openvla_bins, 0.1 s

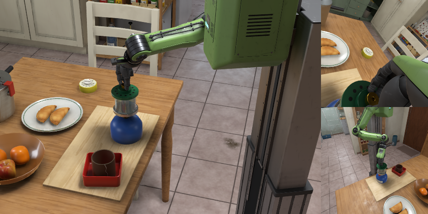R -129 -83 1610, -1 82 57, -38 -53 76, 22, tips 15 28 124, 24 64 125, 6 64 125, -10 40 66. Base. Camera 1086, 1 -83 -56

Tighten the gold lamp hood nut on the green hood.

128 128 128 128 128 128 64 128 128 128 128 125 128 128 131 128 128 128 128 128 128 128
